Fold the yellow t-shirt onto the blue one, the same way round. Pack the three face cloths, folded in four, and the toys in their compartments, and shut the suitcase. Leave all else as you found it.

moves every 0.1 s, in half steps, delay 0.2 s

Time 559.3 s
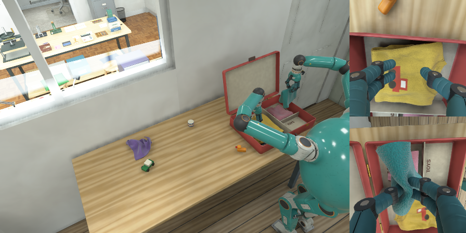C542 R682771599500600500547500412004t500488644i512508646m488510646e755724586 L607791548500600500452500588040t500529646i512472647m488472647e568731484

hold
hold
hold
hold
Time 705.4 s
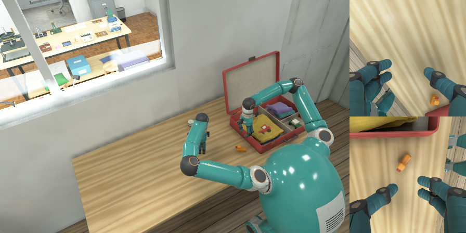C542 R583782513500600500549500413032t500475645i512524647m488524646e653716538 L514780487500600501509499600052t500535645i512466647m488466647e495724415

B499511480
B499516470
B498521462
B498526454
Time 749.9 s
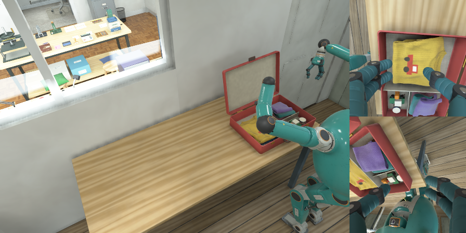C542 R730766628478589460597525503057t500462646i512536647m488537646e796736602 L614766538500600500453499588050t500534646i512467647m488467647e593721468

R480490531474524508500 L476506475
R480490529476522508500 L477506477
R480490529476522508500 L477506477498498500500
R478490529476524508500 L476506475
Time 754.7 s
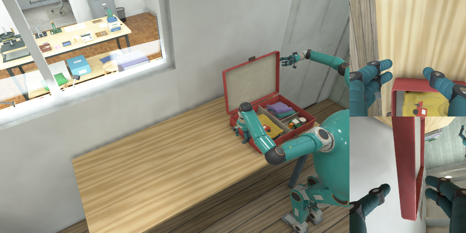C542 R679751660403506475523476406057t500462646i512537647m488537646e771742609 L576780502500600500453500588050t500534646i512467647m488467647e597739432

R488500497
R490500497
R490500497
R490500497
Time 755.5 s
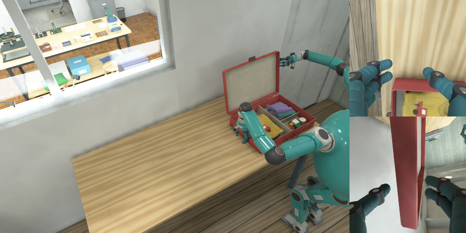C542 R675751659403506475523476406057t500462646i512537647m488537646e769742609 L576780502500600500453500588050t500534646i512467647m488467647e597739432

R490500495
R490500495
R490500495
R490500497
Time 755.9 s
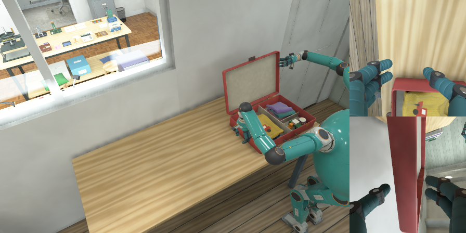C542 R672751658403506475523476406057t500462646i512537647m488537646e768742609 L576780502500600500453500588050t500534646i512467647m488467647e597739432

R490500497
R492500495
R492500495
hold
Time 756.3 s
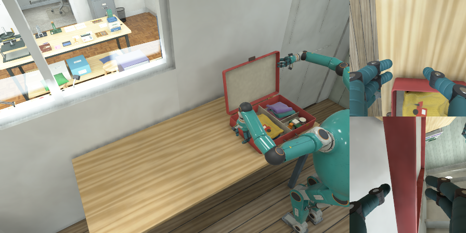C542 R670751657403506475523476406057t500462646i512537647m488537646e767742609 L576780502500600500453500588050t500534646i512467647m488467647e597739432

hold
hold
Rt500505500i500495500m500495500
R504500496502500502500
R506498494504498504500t500505500i500495500m500495500
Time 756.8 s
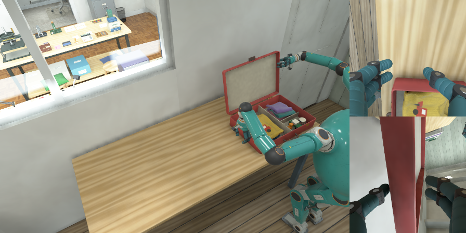C542 R669751657403506475523476406055t500463646i512536647m488536646e767742609 L576780502500600500453500588050t500534646i512467647m488467647e597739432

R507496492504496504500t500506500i500495500m500495500
R505498492504496504500i500495500m500495500
R505498492504496504500t500503499i500499499m500499500
R507498490506496504500t500506498i500497499m500498499
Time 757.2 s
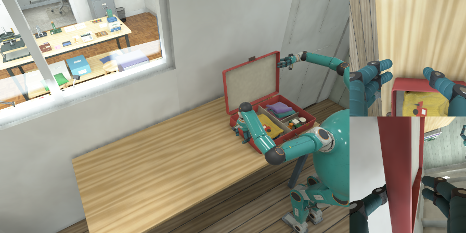C542 R670750655404504473525479406045t500468646i512530647m488530646e769742609 L576780502500600500453500588050t500534646i512467647m488467647e597739432

R507498490506496502500t500510497i500494498m500495499
R505498492504496502500t500512496i500492498m500493498
R505496492504494504500m500494499
R507498492504494504500t500495502i500503501m500502501
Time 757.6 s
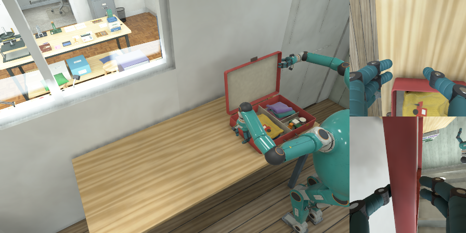C542 R672750653405504470529483406034t500474644i512525645m488526646e770742609 L576780502500600500453500588050t500534646i512467647m488467647e597739432

R507498492504496504500t500491503i500505502
R507498492504496504500t500491503
R505498492504494502500t500497501
R503498492504494502500
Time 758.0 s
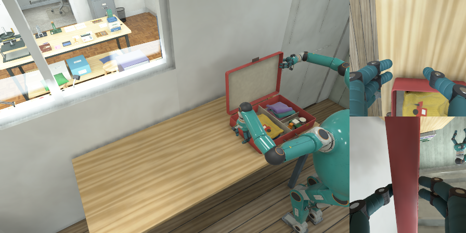C542 R674749651406502467533488406039t500470646i512526646m488526646e771743609 L576780502500600500453500588050t500534646i512467647m488467647e597739432

R503496490504494504500t500502500
R505498490504496504500
R507498490504496502500t500503499
R507498490504496502500
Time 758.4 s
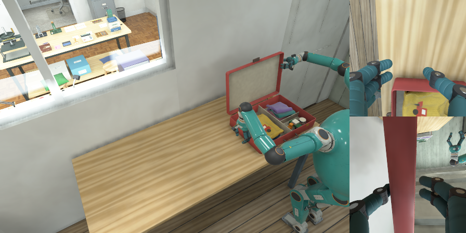C542 R674749649407501463537491407040t500469646i512527646m488527646e771743609 L576780502500600500453500588050t500534646i512467647m488467647e597739432

R505498492504494504500t500503499e498496498
R505500492504496502500
R505498492504496502500t500503500
R507498492504496502500
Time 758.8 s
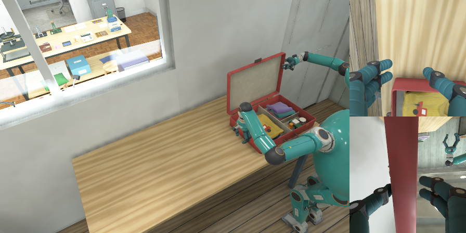C542 R676748647408500460540495408038t500471645i512527646m488527646e772742609 L576780502500600500453500588050t500534646i512467647m488467647e597739432

R507500490504496502500
R507500490504496504500
R505500492504496504500
R505500492504498502500
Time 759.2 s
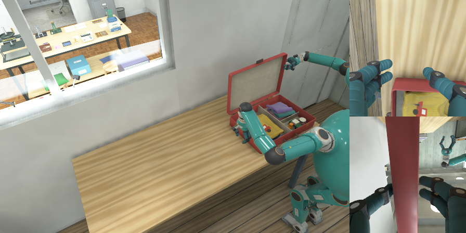C542 R677748645409500457543499410037t500472646i512527646m488527646e773742609 L576780502500600500453500588050t500534646i512467647m488467647e597739432

R505500490506498502500
R505498490506496502500t500501499
R505498490504498502500
R505500490504498504500
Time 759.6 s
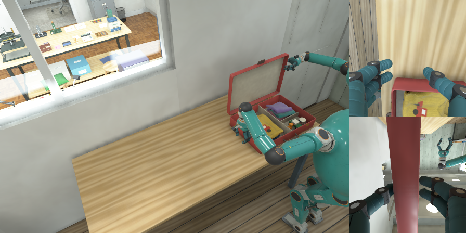C542 R678748643410500456544503410037t500472646i512527646m488527646e775742609 L576780502500600500453500588050t500534646i512467647m488467647e597739432

R507500490504498504500
R507500492504498502500
R505500492504498502500t500501500
R505500490504498502500t500500501
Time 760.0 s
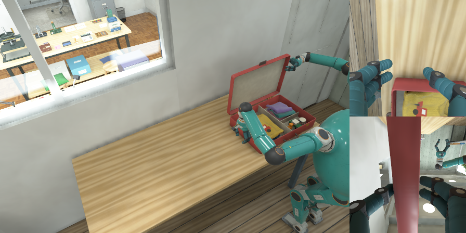C542 R680748641411500454546507411037t500472645i512527646m488527646e777742608 L576780502500600500453500588050t500534646i512467647m488467647e597739432

R505500490504500502500
R505500490506500502500
R505500490506498502500t500500499
R505500490504498504500t500501499
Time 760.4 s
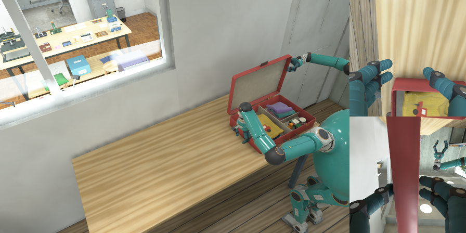C542 R681748638411500454546511412038t500472646i512527646m488527646e780741608 L576780502500600500453500588050t500534646i512467647m488467647e597739432

R505500490504500504500
R505502492504500502500
R505502492504500502500
R505502490504500502500
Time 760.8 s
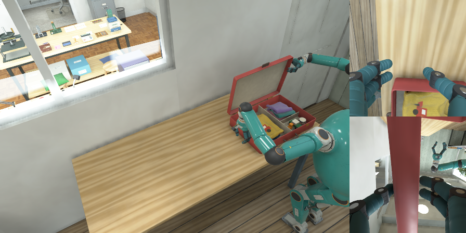C542 R682748636412500453546515413038t500472645i512527646m488527646e782741607 L576780502500600500453500588050t500534646i512467647m488467647e597739432

R505502490504500502500
R505502490504500502500
R505502490504500504500
R505500492504500502500
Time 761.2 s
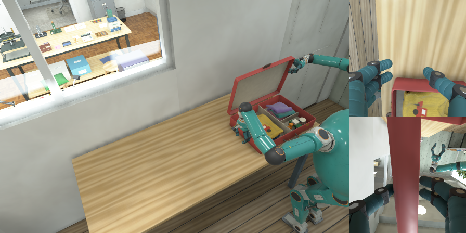C542 R683748634412500453546518413038t500472645i512527646m488527646e785741607 L576780502500600500453500588050t500534646i512467647m488467647e597739432

hold
hold
hold
R505504488506500504500
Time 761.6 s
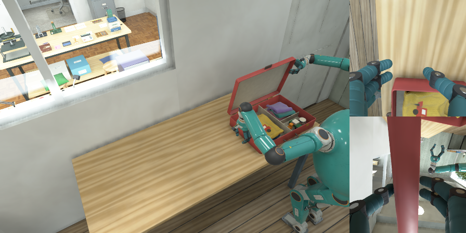C542 R684748633412500453546521414038t500472645i512527646m488527646e787740606 L576780502500600500453500588050t500534646i512467647m488467647e597739432

R512506473512500507500t500500501
R518506469515498509500e531494488
R516508471514498507500
R514508471512500507500t500500499
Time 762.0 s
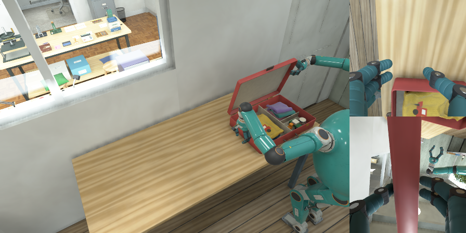C542 R686749629412500453545528415038t500472646i512527646m488527646e790740605 L576780502500600500453500588050t500534646i512467647m488467647e597739432

R514510471512500507500t500500499
R516510471514500507500
R516512471514500507500
R516514471514498507500
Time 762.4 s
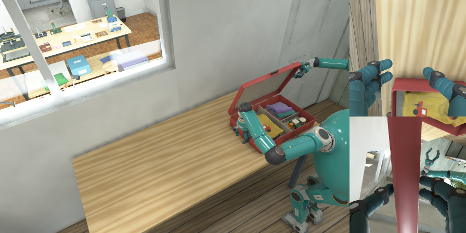C542 R690751622412500453543540419038t500471645i512527646m488527646e799740602 L576780502500600500453500588050t500534646i512467647m488467647e597738432

R514514473514498507500
R514514473514500507500
R514516473514500507500
R514516475512500507500
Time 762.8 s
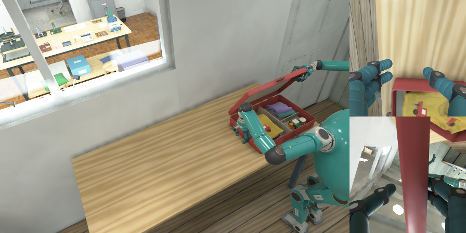C542 R693754616412500453541550424038t500472645i512527646m488527646e803741600 L576780502500600500453500588050t500534646i512467647m488467647e597738432

R514518475512500507500
R514520475514500507500
R512518475514498507500
R513520477514498507500
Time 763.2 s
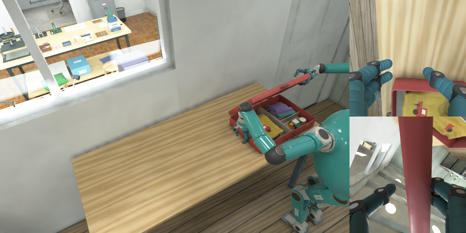C542 R696758610412500453537560429038t500472645i512527646m488527646e808741598 L576780502500600500453500588050t500534646i512467647m488467647e597738432

R513520477514500507500
R515522479512500507500
R515522479512500507500
R513524479514500507500
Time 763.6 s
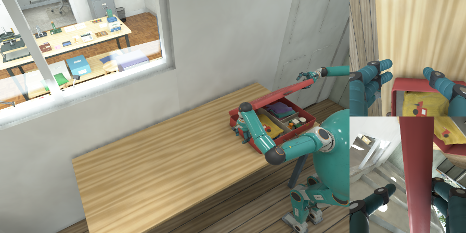C542 R699762605412500453534570437039t500472645i512527647m488527646e812742595 L576780502500600500453500588050t500534646i512467647m488467647e597738432

R513524479514500507500m500499500
R513526481514498507500
R513526481514498507500
R511526483514500507500
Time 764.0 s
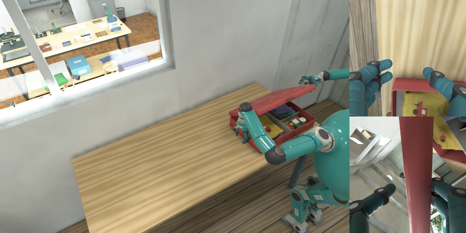C542 R702767600412499453529578444039t500472645i512527647m488528647e815743593 L576780502500600500453500588050t500534646i512467647m488467647e597738432

R511526483514500507500m500498500
R511528483514500507500
R511528485514500507500e500496498
R509530485514500507500m500498500e498496500
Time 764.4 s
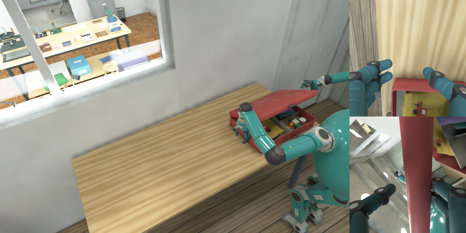C542 R704773596412499453524585453039t500472645i512527647m488528647e817744592 L576780502500600500453500588050t500534646i512467647m488467647e597738432

R509528487514500507500e502508500
R511532487514498505500
R509532487514498505500
R507530490514500507500m500497499
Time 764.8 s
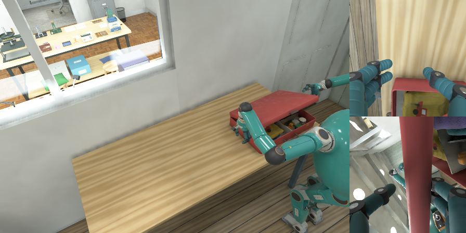C542 R706780592412499453519591462039t500472645i512528647m488528647e818745591 L576780502500600500453500588050t500534646i512467647m488467647e597738432

R507530492514500507500
R507532492514500507500i500499500
R508530493514500505500
R506518498508500503500
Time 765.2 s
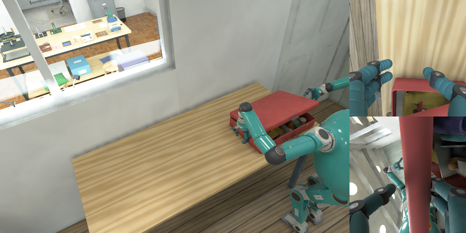C542 R708787589412499453513596474039t500472645i512528647m488527647e818748592 L576780502500600500453500588050t500534646i512467647m488467647e597738432

R502506502
hold
hold
R500500502504498496500t500491500i500508499m500507499
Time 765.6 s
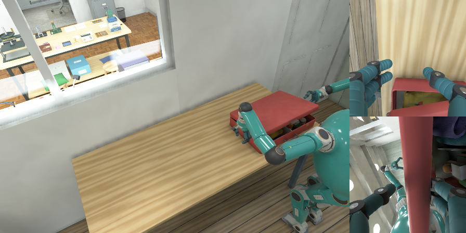C542 R708790588412499453511597477039t500472645i512528647m488527647e818749592 L576780502500600500453500588050t500534646i512467647m488467647e597738432

R498500500509496491500t500490500i500511499m500510499
R496498500511496489500i500511499m500510499
R498498500513496487500i500507499m500506499
R498498500513496487500i500504500
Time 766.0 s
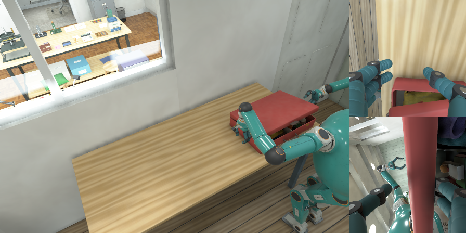C542 R708790587413504452515597481055t500464645i512536646m488536646e818748592 L576780502500600500453500588050t500534646i512467647m488467647e597738432

R498498500513496487500
R498500500513496485500i500499500m500498500
R498500500513498485500i500498500m500497500
R498500498513498487500i500497500m500496500
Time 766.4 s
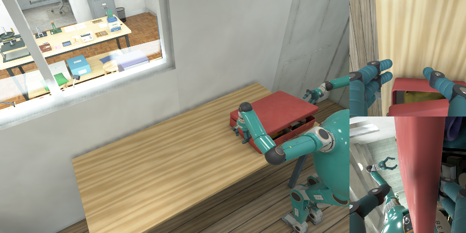C542 R707790587415517450524597491063t500462645i512542646m488542646e818746591 L576780502500600500453500588050t500534646i512467647m488467647e597738432

R498502498513496487500i500496500m500496500
R498504498513496485500m500496500
R496506498511498485500i500496500m500496500
R498506498511498487500i500496500
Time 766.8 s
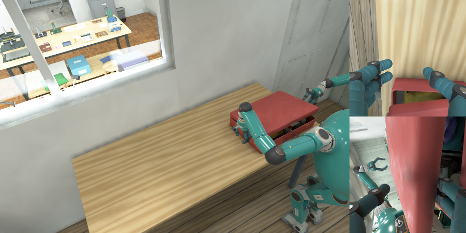C542 R706791586419530450534594501060t500462645i512540646m488539646e818743591 L576780502500600500453500588050t500534646i512467647m488467647e597738432

R498508498511498489500m500497500
R498508498511498489500i500497500
R498508498509498487500
R498508498511498487500
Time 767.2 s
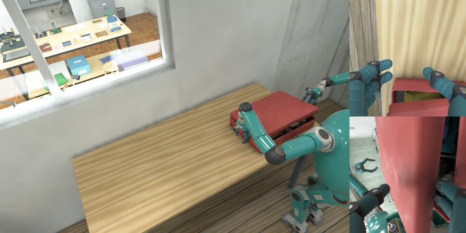C542 R706794585422541452542590510058t500462645i512537647m488537646e818742591 L576780502500600500453500588050t500534646i512467647m488467647e597738432

R502508500509500491500i500498500
R506508502506500498500
R508508503504500500500
R510506503
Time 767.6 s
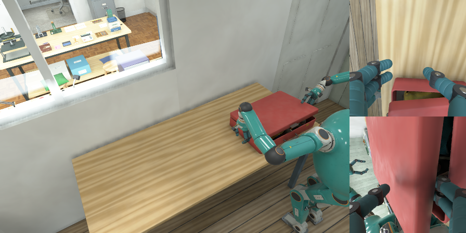C542 R706796585426550455548586516057t500462645i512537647m488536646e817741591 L576780502500600500453500588050t500534646i512467647m488467647e597738432

R510504503502500500500m500500501
R508504503502498500500
R506502502
hold
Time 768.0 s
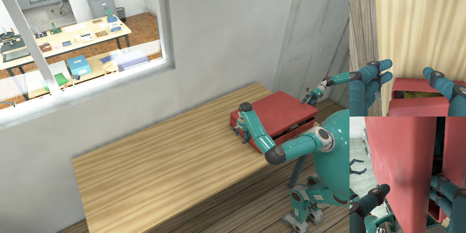C542 R708797585426550455548586518058t500462645i512537647m488536647e818741590 L576780502500600500453500588050t500534646i512467647m488467647e597738432

Rm500500499
L500500500
hold
R502502500
R502504500502502500500
R502506500
